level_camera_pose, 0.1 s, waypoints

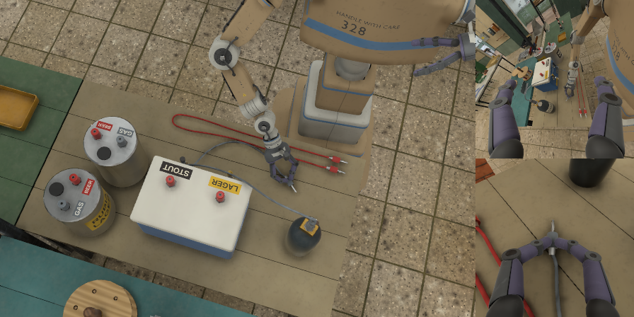R 202 1676 546, 37 69 -62, -86 1 -51, 4, tips 0 -13 142, 0 7 141. L 464 1071 669, -90 43 0, 22 46 86, 126, tips 0 75 146, 0 -74 147. Base. Camera 1703, 2 94 35, 100 -2 0
R550919387537569438414501449004t500500500i500500500 L616768417410543500522546586126t500500500i500500500 B500500500

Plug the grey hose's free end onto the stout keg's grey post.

R551922386537570438414500449032t500488504i500518507 B500499501
